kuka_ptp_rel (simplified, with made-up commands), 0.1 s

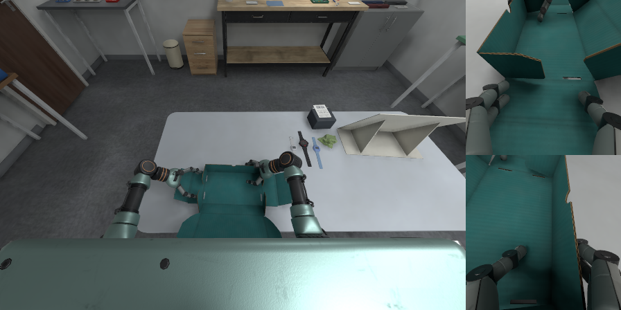R joints 4 -1 87 41 -84 -9, 461 -77 25, 12 66 -74, 98 5 20, 52, tips 0 -35 145, 12 35 146, -12 34 147. L joints 0 18 84 66 -86 -9, 414 181 21, 3 -74 -67, -100 2 -6, 106, tips 0 63 145, 12 -60 147, -12 -61 146. Torso joints 743. Base. Head 0 57. Camera 118 1 741, 54 0 -84, 0 -100 0

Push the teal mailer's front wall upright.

R: PTP_REL {A1 1.29, A2 0.11, A3 -1.51, A4 0.32, A5 -0.20, A6 -0.32}
R: GRIP(60.9)
L: PTP_REL {A1 0.75, A2 -0.09, A3 -1.09, A4 0.42, A5 0.16, A6 -0.16}
L: GRIP(91.4)
L: SET_thumb({thumb_x 0.0, thumb_y -1.8, thumb_z 0.5})
SET_base({forward -6.4, left 1.8, turn_left -0.20})
